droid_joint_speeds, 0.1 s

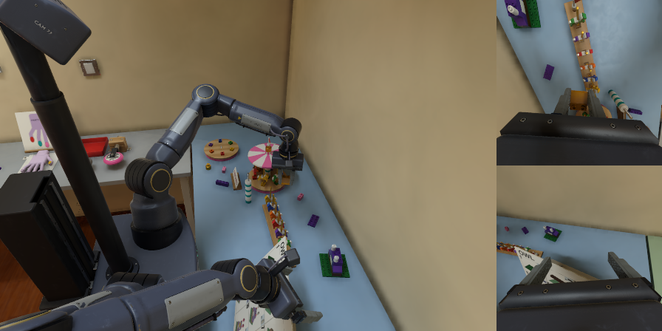R joints 102 19 109 138 94 -22 53, 413 -215 338, 68 18 -71, 25 -97 0, 110. L joints 43 54 60 85 113 -79 -80, 529 292 222, 0 0 -100, -94 34 0, 31. Torso joints 576. Base. Camera 236 -565 987, 14 78 -61, 98 -18 -1

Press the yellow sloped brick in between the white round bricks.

[0.01, 0.01, 0.02, 0.01, 0.00, -0.01, 0.01, 0.00, -0.34, 0.15, 0.01, -0.06, -0.12, -0.03, -0.44, 1.00, 0.000, 0.000, 0.000, 0.00]
